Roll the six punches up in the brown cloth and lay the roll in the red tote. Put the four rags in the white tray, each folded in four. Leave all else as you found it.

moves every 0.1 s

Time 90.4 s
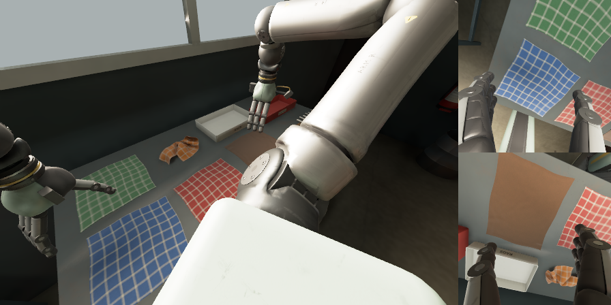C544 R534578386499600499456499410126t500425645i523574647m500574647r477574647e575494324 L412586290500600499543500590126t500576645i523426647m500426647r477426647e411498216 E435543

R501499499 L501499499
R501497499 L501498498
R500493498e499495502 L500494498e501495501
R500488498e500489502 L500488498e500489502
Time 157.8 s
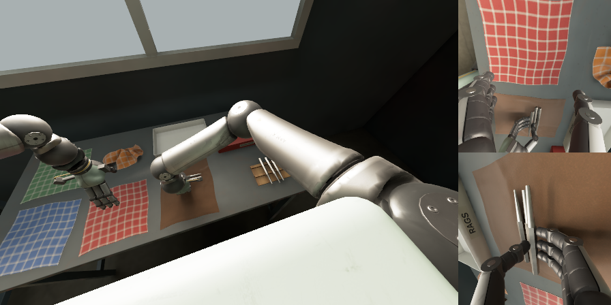C554 R446667330487591540522542412008t500484644i523511646m500510646r477510646e514564326 L387636312500600500471500596126t500576645i523426647m500426647r477426647e364531250 E482554

hold
Rt500511496i500494498m500491496r500491496
hold
hold
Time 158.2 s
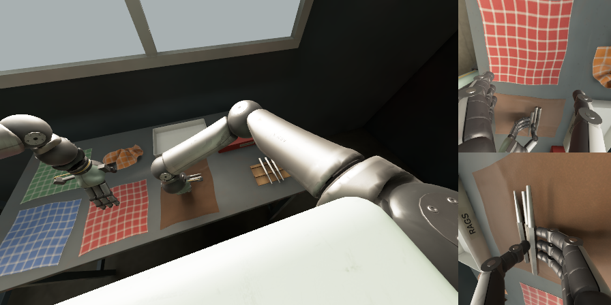C554 R447667330487591540522542412008t500484644i523511647m500510645r477510646e514564326 L387636311500600500471500596126t500576645i523426647m500426647r477426647e363531250 E482554

R502499499
R502501498
R502503498
R501503498
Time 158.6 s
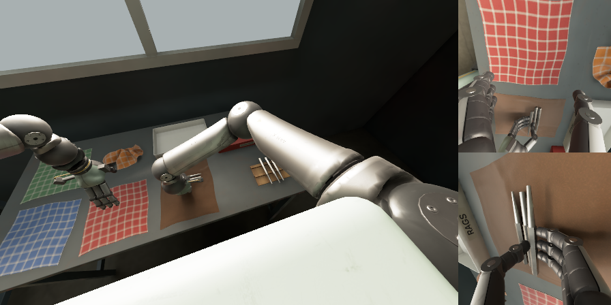C554 R447668329487591540522542412008t500484644i523511647m500510645r477510646e514565326 L387636312500600500471500596126t500576645i523426647m500426647r477426647e363531250 E482554

R501502499
R501502499
R502503499
R501503499
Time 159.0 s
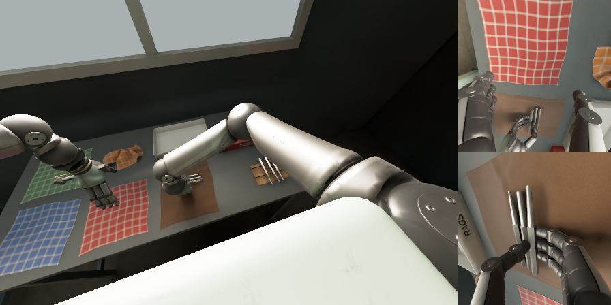C554 R447670329488591540523542412008t500484644i523511647m500510645r477510646e514566326 L387636312500600500471500596126t500576645i523426647m500426647r477426647e364531250 E482554

R501503499
R501503499
R502502499t500514495i500492497m500494498r500493498
R502498499
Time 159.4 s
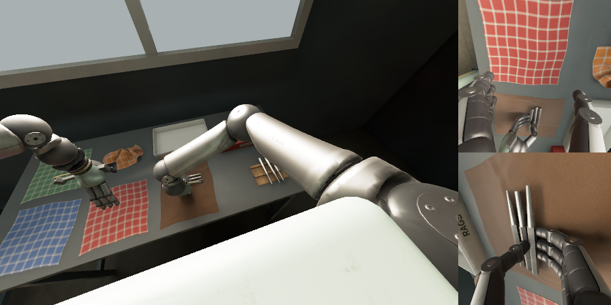C554 R447671329487590541522543412009t500484644i523511647m500510645r477510646e514567326 L387636312500600500471500596126t500576645i523426647m500426647r477426647e363531250 E482554

hold
R501499500
hold
hold
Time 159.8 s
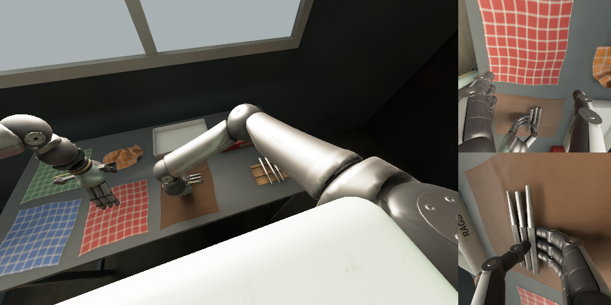C554 R447671329487591540522542412008t500485644i523511647m500511646r477511647e514567326 L387636312500600500471500596126t500576645i523426647m500426647r477426647e364531250 E482554

hold
hold
Rt500507497i500495498m500496498r500495498
Rt500501500i500499500m500499500r500499500
Rt500499500i500501500m500501500r500501500
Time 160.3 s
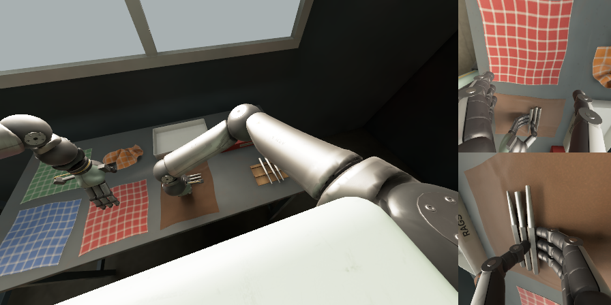C554 R447671329487591540522542412010t500484644i523511647m500512646r477512647e514567326 L387636312500600500471500596126t500576645i523426647m500426647r477426647e363531250 E482554

hold
Rt500499500i500502500m500501500r500501500
Rm500502500r500502500
Rt500497500i500506500m500505500r500505500
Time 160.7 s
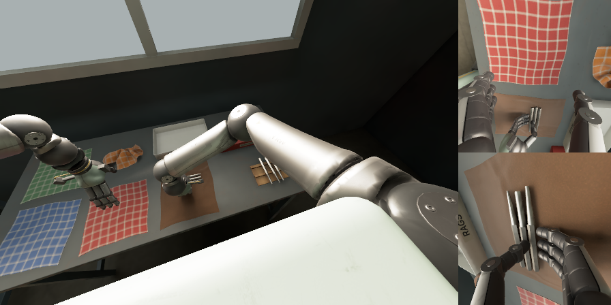C554 R447671329487591540522542412012t500483644i523512647m500513646r477513647e514567326 L387636312500600500471500596126t500576645i523426647m500426647r477426647e363531250 E482554

Ri500507499
Ri500507500
Ri500506500r500503500
Rt500500501i500505501m500502501
